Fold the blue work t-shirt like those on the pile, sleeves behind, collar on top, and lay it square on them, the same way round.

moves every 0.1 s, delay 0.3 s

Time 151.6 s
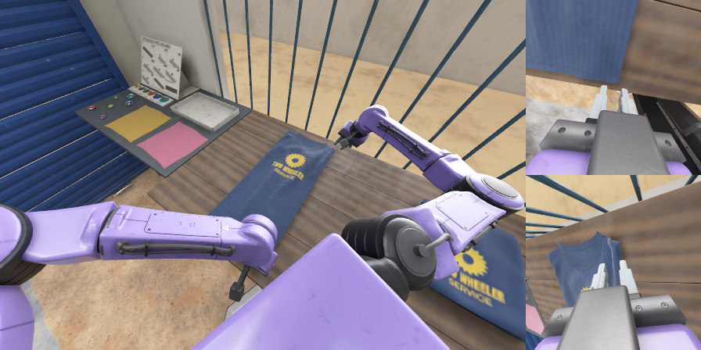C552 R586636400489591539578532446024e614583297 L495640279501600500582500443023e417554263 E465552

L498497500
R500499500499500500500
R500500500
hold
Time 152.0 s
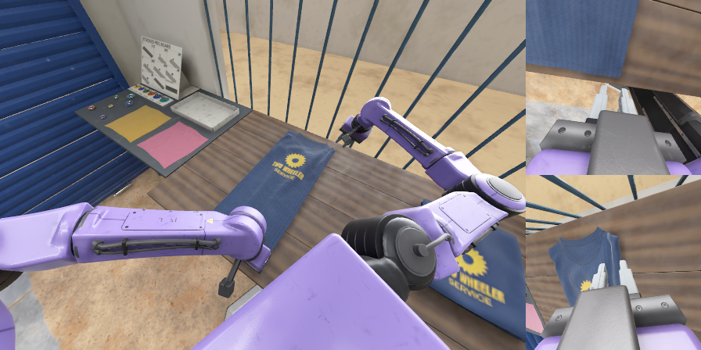C552 R585632397492593536579528446024e615583297 L493637279504600498582495443023e413554261 E465552

hold
R498500498500498500540 L499500501500501500540
R496500497500497499540 L498499504500503500540
R493500493499493499526 L496499508500505500529
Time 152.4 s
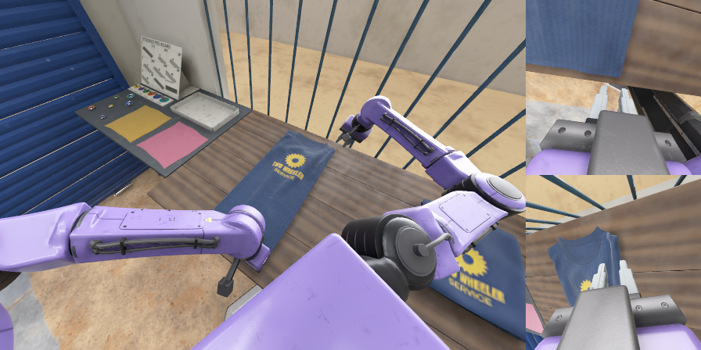C552 R585632397492593535579528445024e614583297 L492636279504600497582495443023e413554261 E465552

R489500489499490498500 L494499513501508500500
R485499484498485497500 L491498518501511500500
R480500480498481496500 L488498523501515500500e493511499
R478500477497478495500 L486497526501517500500e492514499
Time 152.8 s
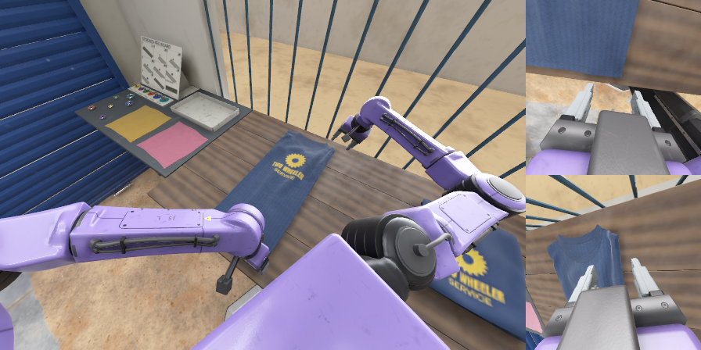C552 R584632396491593535581527448068e614583297 L492636280504600497581495441069e413554261 E465552

R475500476497476494500 L485497529501518500500e494515500
R475500475496475494500 L485497530501519501500e495513500
R475500474496475494500 L485497530501519501500e497513501
R475500474496475495500 L485497530501519501500
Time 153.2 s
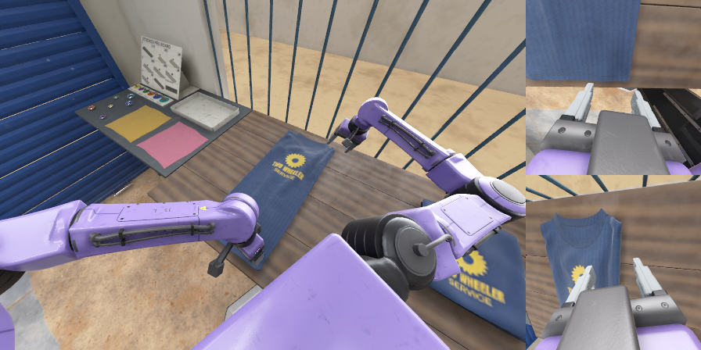C552 R578632390488595530592522466070e615583295 L488636288504600497569496428069e410559261 E465552

R475499474496475495500 L485497530501519500500
R475499474496475495500 L485498530501519500500
R475499474496475494500 L485498530501519500500
R475500474496475494500 L485497530501519501500e501511502
